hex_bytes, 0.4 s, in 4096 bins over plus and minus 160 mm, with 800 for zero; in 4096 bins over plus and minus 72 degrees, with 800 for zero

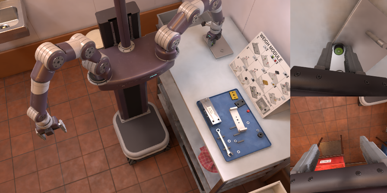R -502 1252 523, 0 100 0, 93 0 37, 94. L 395 1460 1253, -1 100 -1, 76 1 65, 31. Base. Camera 1496, -4 87 50, 100 4 0

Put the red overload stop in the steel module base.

8058017FE80080080000062A73065C7FC7FE774ACD800800800
